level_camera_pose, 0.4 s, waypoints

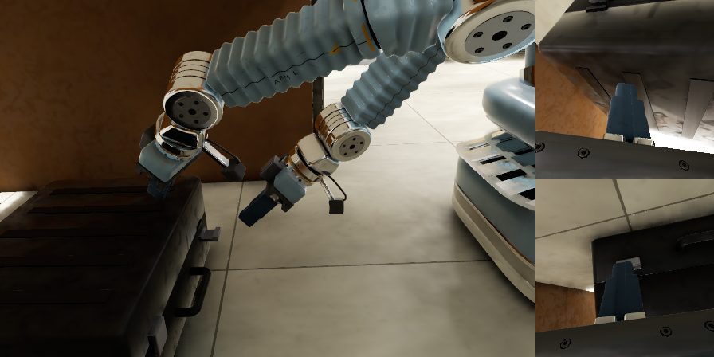R -55 368 674, -72 69 8, -11 0 -99, 0. L -190 280 618, -44 77 45, -49 22 -85, 0. Camera 476, -2 40 92, 100 6 0
R486592418428569508489500401000 L453570404456577545451522415000

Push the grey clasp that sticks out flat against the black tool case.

R479605419427568509488500401000 L453575404456577545451522415000
